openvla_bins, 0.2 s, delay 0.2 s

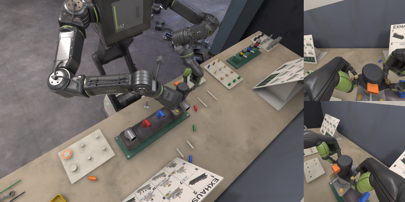R 93 -12 730, 12 13 98, 91 38 -16, 3, tips 16 34 124, 16 59 125, 7 45 64, -10 42 58, -22 41 52. L 171 -63 768, -23 81 54, -91 -37 17, 3, tips 14 -35 124, 16 -61 125, 7 -45 65, -10 -42 57, -22 -41 52. Base. Camera 821, 6 -53 -85

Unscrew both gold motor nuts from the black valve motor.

128 128 128 128 128 128 11 128 122 129 127 134 129 128 128 128 128 128 128 128 128 128 128 128 128 128 128 128 12 127 132 129 128 125 128 128 128 127 128 128 127 128 128 127 128 128 128
